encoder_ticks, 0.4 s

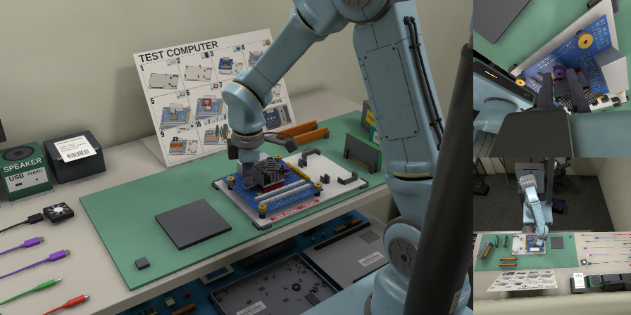R joints 1 20 16 122 -20 45 -56, 454 83 74, 0 0 -100, 90 -43 0, 21. Torso joints 465. Base. Camera -257 564 625, 73 -46 -50, -55 -84 -2
2060,2278,2227,3436,1817,2563,1413,21,465,0,0,2048

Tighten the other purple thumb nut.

2180,2296,2360,3442,1730,2566,909,21,465,0,0,2048
